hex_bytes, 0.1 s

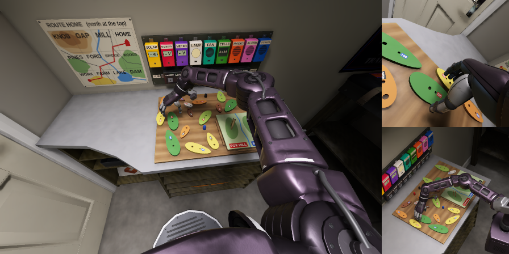R -92 436 455, 0 100 1, -97 0 -24, 67, tips 13 0 105, 18 79 105, 3 79 105, -10 80 102, -23 79 90. Base. Head -17 50. Camera 504, 0 77 64, 100 0 0

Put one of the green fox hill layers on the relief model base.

81C7FD8417F781B8002BB800800800800800800800800800800800800800800800800800800800800
